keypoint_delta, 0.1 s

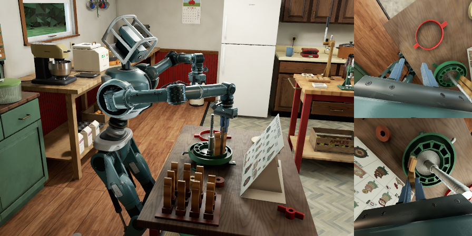R 248 597 1508, -2 100 -3, -75 0 66, 11. L 128 517 1894, 0 100 0, 59 -1 -81, 44. Base. Camera 799, 1 34 94, 100 -2 0

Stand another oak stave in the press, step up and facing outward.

R494507494495500512511500498 L500500500 B500500500
